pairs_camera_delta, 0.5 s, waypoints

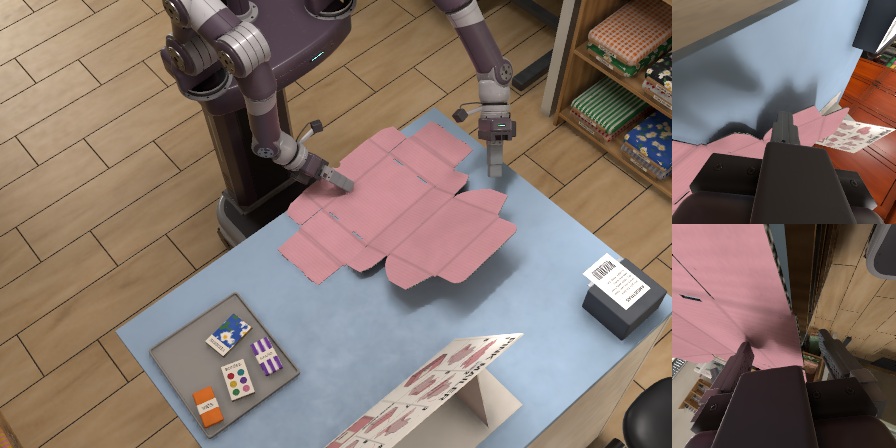R 0 -106 1981, 70 38 60, -54 -26 80, 94. L 363 -120 1858, 3 99 17, 13 16 -98, 0. Base. Camera 1584, -7 -55 -83

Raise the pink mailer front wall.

R: position x=+0 y=+3 z=+6 rotation rx=+1.7 ry=-1.4 rz=+1.0 grip=-1 | L: position x=+42 y=+64 z=+5 rotation rx=-10.3 ry=+11.5 rz=+1.4 | base forward=+0 left=+0 turn_left=+0.0
